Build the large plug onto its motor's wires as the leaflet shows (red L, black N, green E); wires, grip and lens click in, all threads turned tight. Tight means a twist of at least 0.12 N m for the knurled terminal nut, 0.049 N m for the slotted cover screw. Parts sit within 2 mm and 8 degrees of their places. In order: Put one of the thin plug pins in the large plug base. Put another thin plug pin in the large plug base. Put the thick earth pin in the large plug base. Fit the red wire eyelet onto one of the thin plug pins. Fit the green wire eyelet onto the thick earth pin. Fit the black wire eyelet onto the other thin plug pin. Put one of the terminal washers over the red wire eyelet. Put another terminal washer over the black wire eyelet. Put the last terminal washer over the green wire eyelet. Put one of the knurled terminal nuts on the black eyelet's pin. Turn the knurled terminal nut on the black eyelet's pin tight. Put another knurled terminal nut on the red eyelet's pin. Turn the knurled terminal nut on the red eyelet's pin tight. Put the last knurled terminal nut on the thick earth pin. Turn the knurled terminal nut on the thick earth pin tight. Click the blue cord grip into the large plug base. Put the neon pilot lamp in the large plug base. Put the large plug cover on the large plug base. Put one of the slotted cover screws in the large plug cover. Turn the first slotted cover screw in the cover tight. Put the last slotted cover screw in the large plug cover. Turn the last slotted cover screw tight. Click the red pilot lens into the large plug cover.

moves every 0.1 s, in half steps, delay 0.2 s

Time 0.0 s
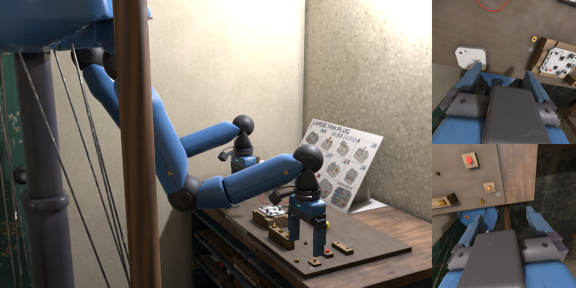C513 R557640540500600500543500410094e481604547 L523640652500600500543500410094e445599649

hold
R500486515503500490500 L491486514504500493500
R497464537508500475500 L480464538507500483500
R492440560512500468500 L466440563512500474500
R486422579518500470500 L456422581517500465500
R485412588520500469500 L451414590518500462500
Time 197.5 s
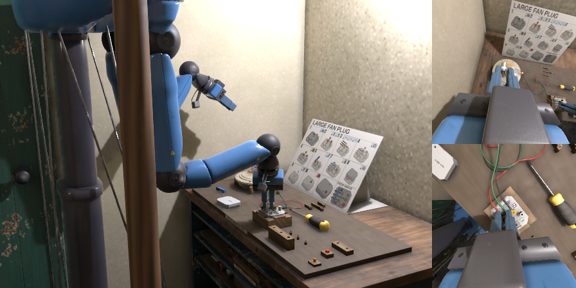C513 R542644627511594532595500468011e466600572 L518577723569565531541500409015e432599677

R506500494500602500500
R504500495502582501510
R501500498502538501504
R499500502500486500500
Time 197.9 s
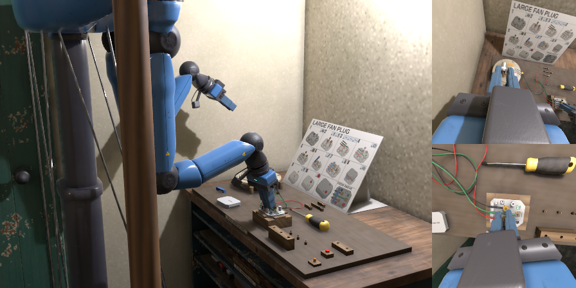C513 R544644626530594517550500414011e462600569 L518577723569565531541500409015e432599677

R497500503500438500500
R494500505499408502500
R494498505500398500500
R492498504502398501500
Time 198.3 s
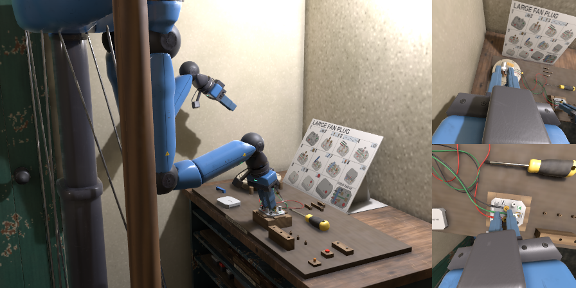C513 R543644627521594526578500438015e463600570 L518577723570565531541500409015e432599677

R491500503500394500500
R491500501500390500500
R492500498500388500500
R493500496500396500492
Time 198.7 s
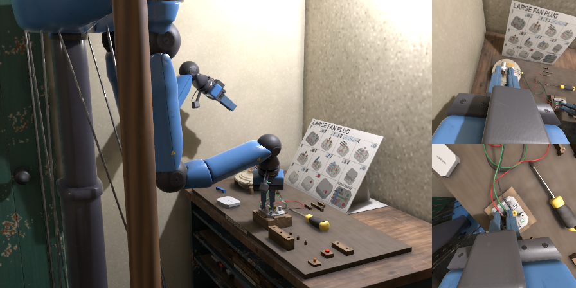C513 R541644627495594534599500514015e472599575 L518577723570565531541500409015e432599677

R494498498500438500500
R498498499500490500500
R502500501498548499500
R506500502498592499500
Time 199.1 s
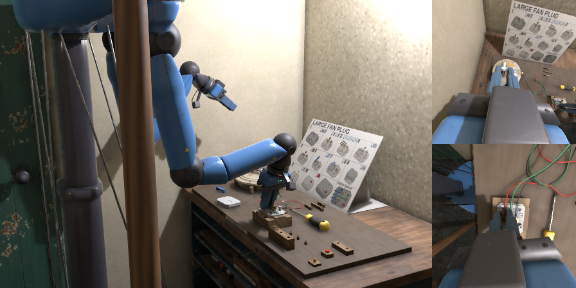C513 R540644627480594528582500557011e479598578 L518578723569565531541500409015e432599677

R508500502501610498500
R508500500501612498500
R509500499500608500500
R508500496502604501500
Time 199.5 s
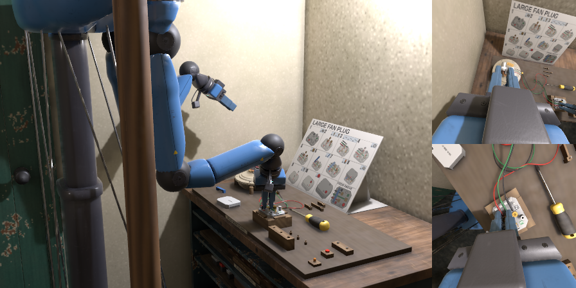C513 R542644627506594533599500484011e468600573 L518577723570565531541500409015e432599677

R508500496502602501500
R506500494500602500510
R504500495500574500504
R501500498502528501500
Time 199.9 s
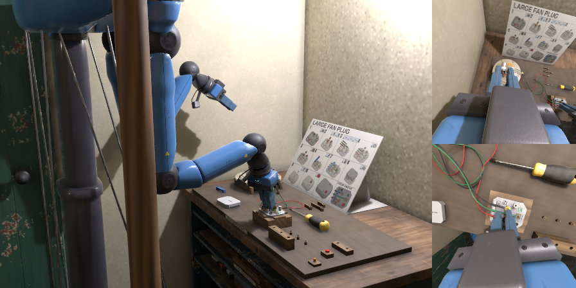C513 R544644626528594519558499419011e462600570 L518577723570565531541500409015e432599677

R499500502501476503500
R496500505499430502500
R494498505500404500500
R492498504500398500500
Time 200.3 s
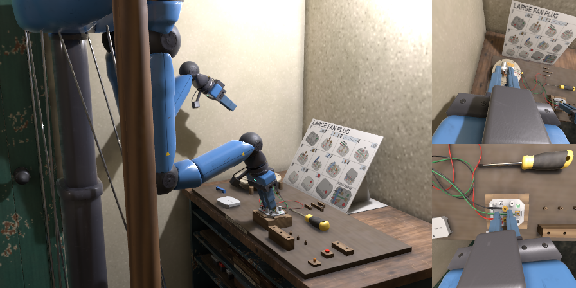C513 R543644626525594523568500426015e463600570 L518577723570565531541500409015e432599677

R492500504500396500500
R492500504500392500500
R492500500500390500500
R490500497500388500500
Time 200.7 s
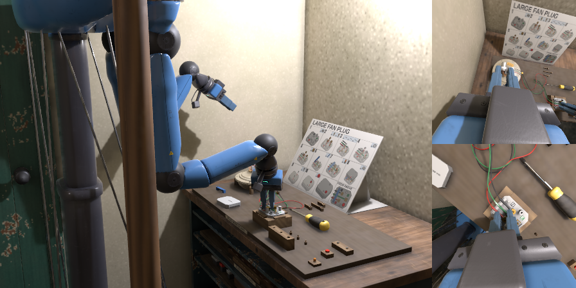C513 R542644627501594534600500497015e470600574 L518577723570565531541500409015e432599677

R492500498500402500492
R496498499500448500500
R500498500500502500500
R504498501500558500500
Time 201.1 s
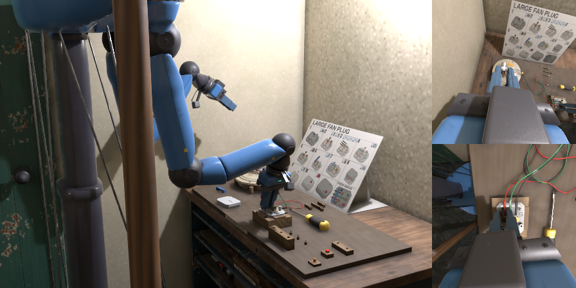C513 R540644627480594528581500559013e480598578 L518577723569565531541500409015e432599677

R506500502500598500500
R508500500500610500500
R508500500500610500500
R509500499500608500500
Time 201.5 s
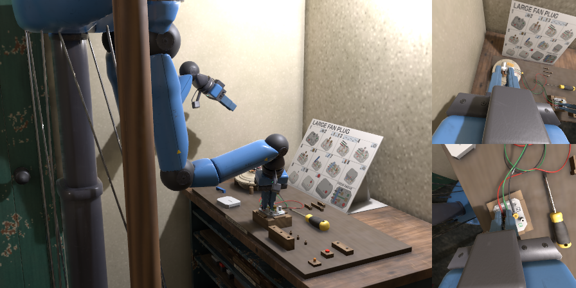C513 R542644627499594534600500501011e470599574 L518577723570565531541500409015e432599677

R508500496500604500500
R506500495500602500500
R506500495500600500500
R504498495502568501500
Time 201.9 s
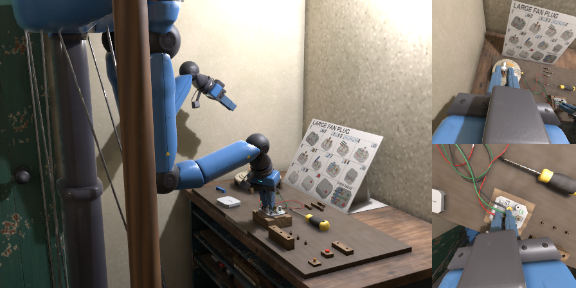C513 R543644626525594523570500429011e462600570 L518577723569565531541500409015e432599677

R501498498502526501500
hold
hold
R500500500500500500510
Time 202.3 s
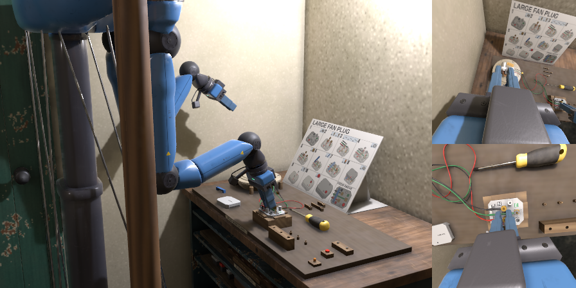C513 R544644626531594516545500411011e462600569 L518577723569565531541500409015e432599677

R500500500500500500504
R499500502500484500500
R497500503500444500500
R494500505500410500500
R492500504500400500500
R492498504500398500500
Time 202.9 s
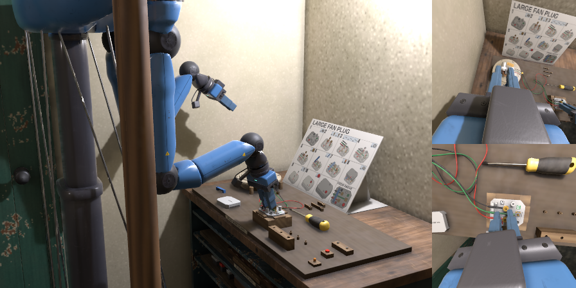C513 R543644627522594526576500435015e462600570 L518577723570565531541500409015e432599677

R493500502500396500500
R493500502500396500500
R492500500500398500500
R492500500500414500485
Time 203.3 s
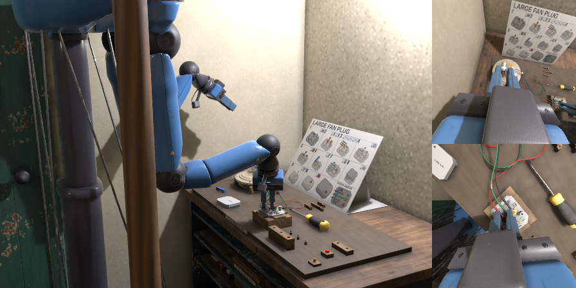C513 R541644627498594534600500507015e471599574 L518577723570565531541500409015e432599677

R496498499500454500500
R498498499
hold
hold
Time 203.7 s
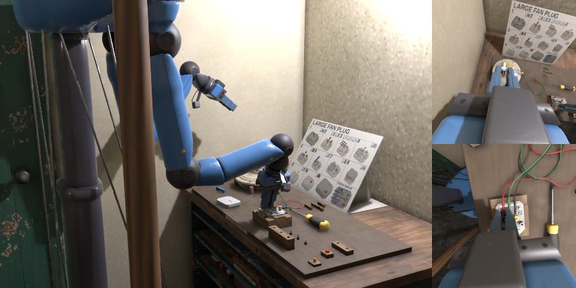C513 R541644627484594531589500545011e477599577 L518578723569565531541500409015e432599677

hold
R502500501500516500500
R506500502498556499500
R508498502498590499500
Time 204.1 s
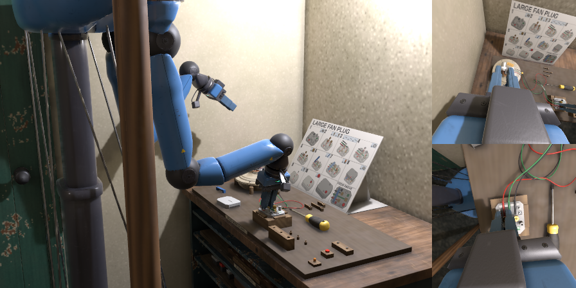C513 R541644627486594532591500541011e476599576 L518577723569565531541500409015e432599677

R508498500500602500500
R509500499502604501500
R507500498500604500500
R505500497500588500500
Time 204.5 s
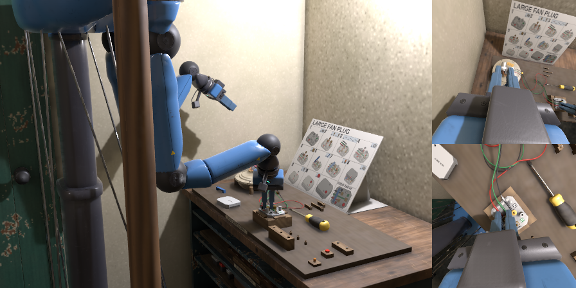C513 R542644627507594533598500479011e468600573 L518577723570565531541500409015e432599677

R503498499502546501500
R501498498501514503500
hold
hold
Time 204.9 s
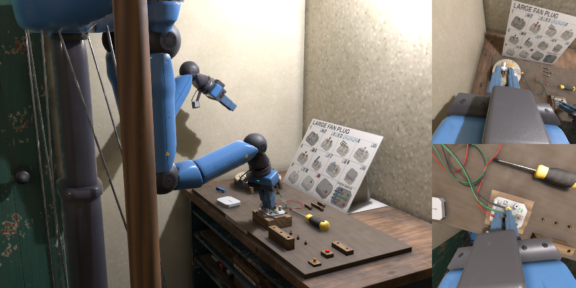C513 R543644627522594526576500435011e463600570 L518577723569565531541500409015e432599677

hold
hold
R498500499
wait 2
R498498499500500500510
R498498499500500500503
R498498499500498500500
R496500501500466500500
R493500502500424500500
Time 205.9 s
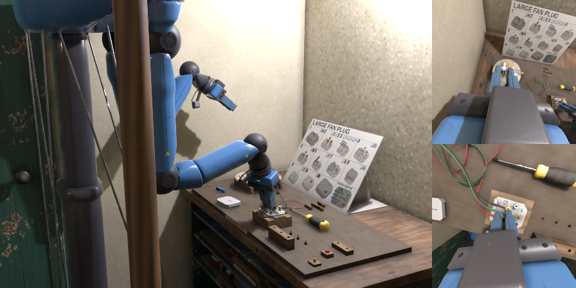C513 R543644627522594526576500435011e463600570 L518577723569565531541500409015e432599677

R493498502500402500500
R493500502500400500486
R496500501500432500500
R497500501500476500500
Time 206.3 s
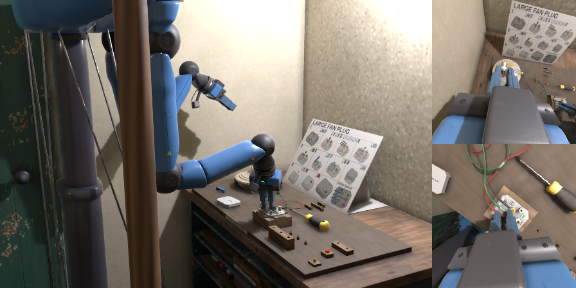C513 R542644627505594534599500486012e469600573 L518577723570565531541500409015e432599677

R500500500500530500500
R504500499498576499500
R507500498500598500500
R508500496500602500500
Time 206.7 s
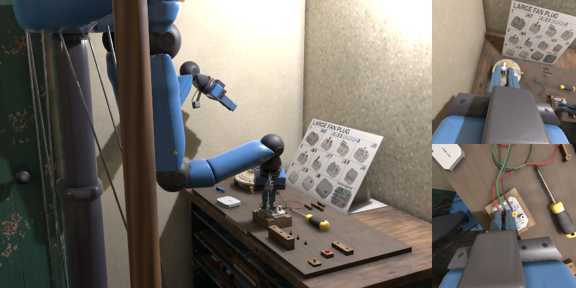C513 R542644627501594534600500496011e469600573 L518577723569565531541500409015e432599677

R506500494500604500500
R506500495502602501500
R503500497502568501500
R503500499502526501500
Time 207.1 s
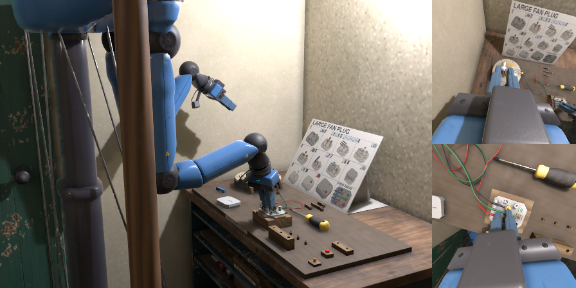C513 R543644626527594521563499422011e462600569 L518577723570565531541500409015e432599677

hold
hold
hold
R500500500500500500510
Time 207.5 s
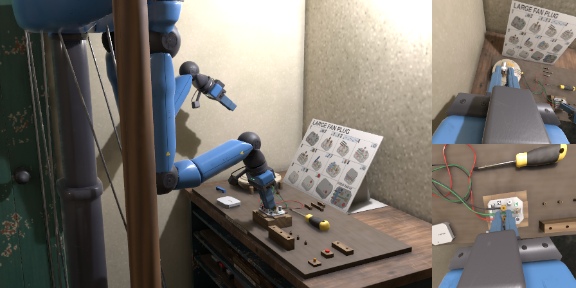C513 R543644626530594516545500411011e462600569 L518577723570565531541500409015e432599677

R500500500500500500504
R499500502500484500500
R499500504500444500500
R494500505500410500500
R492500504500398500500
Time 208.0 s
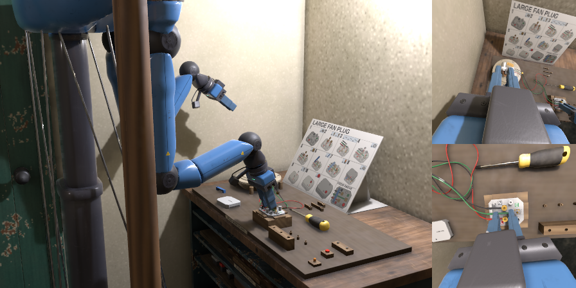C513 R543644626527594521562500421021e462600570 L518577723569565531541500409015e432599677

R492500504500396500500
R493500502500398500500
R491500501500398500500
R492498500500398500500
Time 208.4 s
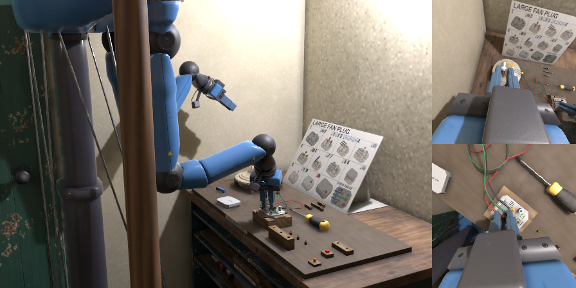C513 R542644627504594534599500487015e468600573 L518577723570565531541500409015e432599677

R492498498500414500485
R496498499500454500500
R498500499500486500500
hold
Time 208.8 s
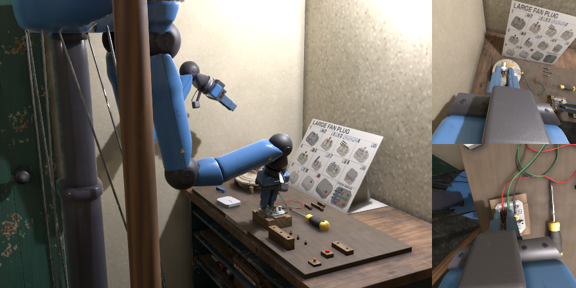C513 R541644627484594531589501545014e477599577 L518577723569565531541500409015e432599677

hold
hold
R500500500500514500500
R504500501500550500500
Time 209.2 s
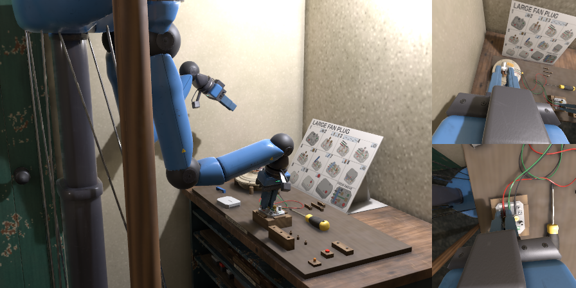C513 R540644627484594531589500545011e477599577 L518577723569565531541500409015e432599677

R504500501498578499500
R506500500498590499500
R506500500500592500500
R507500498502592501500
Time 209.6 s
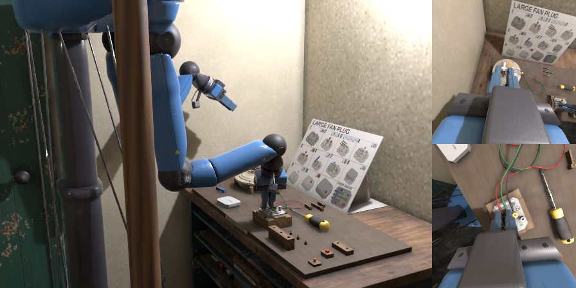C513 R542644627501594534600500497011e469600574 L518577723569565531541500409015e432599677

R505500497500590500500
R506500495500590500500
R503500497502576501500
R503498499502542501500
